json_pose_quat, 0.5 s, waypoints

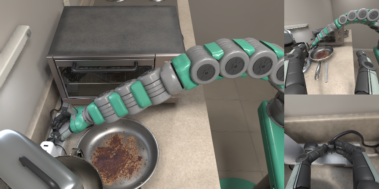R 927 84 964, 82 14 -55, 17 -99 -1, 16, tips 0 -18 144, 12 14 145, -12 17 143. L 400 383 1163, 46 -88 -7, -87 -44 -22, 126, tips 0 75 145, 12 -74 147, -12 -74 147. Camera 565 481 1684, 10 -64 -76, -99 -17 1
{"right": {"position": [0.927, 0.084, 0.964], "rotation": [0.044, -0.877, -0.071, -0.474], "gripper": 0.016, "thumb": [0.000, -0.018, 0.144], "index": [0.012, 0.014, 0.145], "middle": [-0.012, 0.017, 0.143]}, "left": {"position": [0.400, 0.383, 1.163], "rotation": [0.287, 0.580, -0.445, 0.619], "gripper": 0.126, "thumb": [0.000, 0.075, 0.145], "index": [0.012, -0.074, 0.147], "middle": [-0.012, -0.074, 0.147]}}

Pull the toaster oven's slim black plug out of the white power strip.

{"right": {"position": [0.927, 0.079, 0.957], "rotation": [0.117, -0.878, -0.011, -0.465], "gripper": 0.000, "thumb": [0.000, 0.017, 0.123], "index": [0.012, -0.012, 0.132], "middle": [-0.012, -0.006, 0.134]}, "left": {"position": [0.401, 0.383, 1.163]}}
